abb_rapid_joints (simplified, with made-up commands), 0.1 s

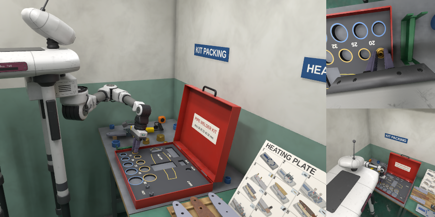R joints -48 91 95 135 78 87 97, 508 -111 45, -25 1 -97, 4 100 0, 19. Torso joints 585. Base. Camera -6 -1250 676, 49 82 -30, 86 -51 1
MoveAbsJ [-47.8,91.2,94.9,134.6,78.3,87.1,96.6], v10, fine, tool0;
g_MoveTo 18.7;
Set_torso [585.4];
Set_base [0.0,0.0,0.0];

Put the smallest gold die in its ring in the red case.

MoveAbsJ [-47.7,91.0,95.5,134.5,78.9,86.9,96.6], v30, fine, tool0;
g_MoveTo 0.0;
Set_base [-0.2,-0.2,0.0];
